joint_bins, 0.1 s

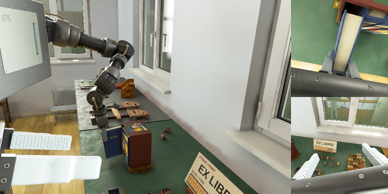R joints -25 49 57 137 -61 4 -115, 409 -425 470, 84 46 -30, 53 -81 24, 110. L joints 73 32 -126 129 -64 -46 22, 314 256 129, 13 4 -99, 32 -95 0, 27. Torso joints 863. Camera 494 -650 611, 1 96 -29, 100 -1 2

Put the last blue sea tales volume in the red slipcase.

128 128 128 128 128 128 128 255 128 128 128 128 128 128 128 0 128
